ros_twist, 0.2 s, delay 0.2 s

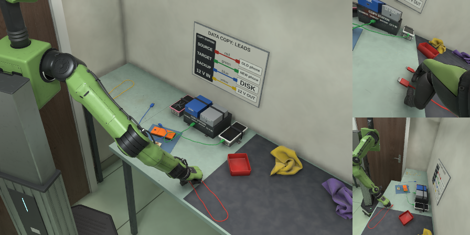R 203 -588 2, 8 13 -99, 78 -63 -2, 10, tips 18 29 106, 18 64 107, 6 43 74, -10 40 66. Base. Camera -841 -924 1305, 71 27 -65, 37 -93 1

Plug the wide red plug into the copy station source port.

twist: {linear: {x: -0.002, y: 0.002, z: -0.010}, angular: {x: 0.00, y: -0.01, z: -0.07}}
gripper: {position: 0.011}
thumb: {thumb_x: 0.000, thumb_y: 0.000, thumb_z: 0.000}
index: {index_x: 0.000, index_y: 0.000, index_z: 0.000}
middle: {middle_x: 0.000, middle_y: 0.000, middle_z: 0.000}
ring: {ring_x: 0.000, ring_y: 0.000, ring_z: 0.000}
cmd_vel: {linear: {x: 0.000, y: 0.000}, angular: {z: 0.00}}
